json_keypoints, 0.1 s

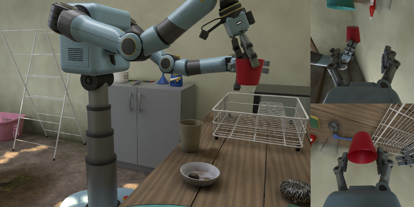R 724 -244 305, 40 15 -91, -33 94 1, 76. L 710 -79 284, 35 -94 0, 94 35 0, 104. Camera 774 -1041 348, -40 89 -21, 91 41 0
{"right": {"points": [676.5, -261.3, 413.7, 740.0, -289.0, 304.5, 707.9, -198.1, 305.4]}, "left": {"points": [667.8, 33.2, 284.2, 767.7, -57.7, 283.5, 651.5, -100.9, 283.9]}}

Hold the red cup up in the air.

{"right": {"points": [687.3, -212.5, 429.6, 751.6, -238.6, 320.8, 719.3, -149.3, 321.7]}, "left": {"points": [668.6, 33.2, 284.0, 768.6, -57.5, 283.2, 652.4, -100.9, 283.5]}}
